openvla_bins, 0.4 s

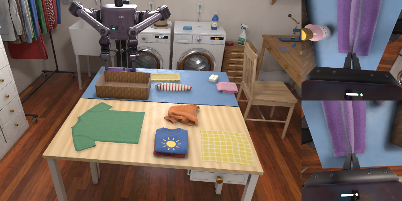R -353 -267 2020, -1 86 51, -6 51 -86, 4. L -136 -260 2011, 0 86 52, 5 -51 86, 4. Base. Camera 870, 0 -86 -51

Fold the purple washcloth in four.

127 149 126 127 128 126 11 127 149 127 128 128 128 11 128 128 128
